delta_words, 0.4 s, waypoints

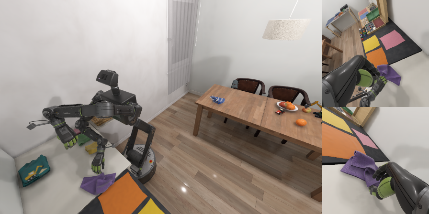R -517 969 503, -2 96 -30, -4 -30 -95, 28, tips 15 26 124, 21 69 125, 4 69 125, -12 69 122, -27 71 110. L -587 600 456, -23 97 -2, -81 -18 56, 0, tips 15 -41 124, 21 -51 126, 4 -50 125, -13 -51 122, -28 -53 109. Base. Camera 1774, -2 58 81, 100 4 0

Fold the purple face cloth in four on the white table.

R down 26 near 8 tipaway 3 open 1t500499499i500500500m500500500r500500500l500501500 L right 0 tipaway 0t500497500i499503499m500501499r500500500l500500500 B500500500
